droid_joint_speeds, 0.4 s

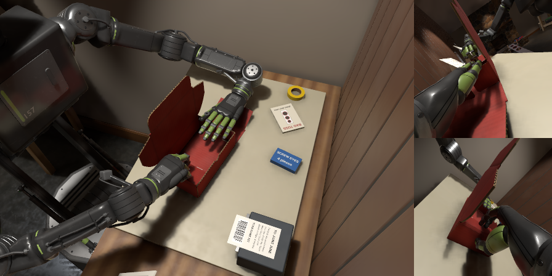R joints 60 25 -67 91 98 -47 -41, 462 74 73, 2 40 -92, 5 91 40, 32, tips 16 26 123, 23 72 125, 6 74 124, -10 40 65, -21 39 58. L joints 35 46 -25 61 122 -96 -89, 447 290 9, -8 -55 -83, -6 83 -55, 28, tips 51 -105 75, 27 -144 97, 4 -153 102, -18 -144 97, -40 -123 85. Torso joints 356. Base. Camera 809 -256 895, -34 47 -81, 84 54 -3

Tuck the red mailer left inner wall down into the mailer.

[0.24, -0.11, -0.22, -0.07, -0.27, -0.25, 0.36, 0.71, -0.001, -0.018, 0.004, 0.000, 0.004, 0.002, 0.000, 0.005, 0.001, 0.000, 0.002, -0.001, -0.001, 0.003, -0.001, 0.00, 0.00, 0.00, 0.00, 0.00, 0.00, 0.00, 0.71, -0.004, -0.003, -0.001, 0.000, 0.000, 0.000, 0.000, 0.000, 0.000, 0.000, 0.000, 0.000, 0.000, 0.000, -0.002, 0.000, 0.000, 0.000, 0.000]
